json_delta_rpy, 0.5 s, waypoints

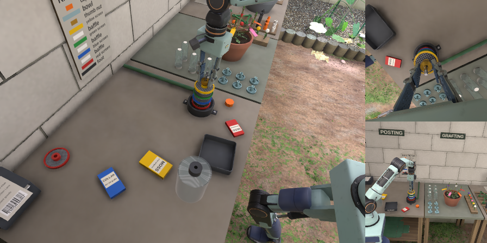R 531 -326 160, -1 0 -100, 94 -34 -1, 32. Base. Camera 468 301 666, 13 -62 -78, -95 -30 8

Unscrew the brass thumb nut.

{"arm": {"position": {"x": 0.9, "y": 0.5, "z": 2.0}, "rotation": {"roll": 0.4, "pitch": -0.5, "yaw": 39.9}, "grip": 0.17}, "base": {"forward": 0.0, "left": 0.1, "turn_left": 0.0}}
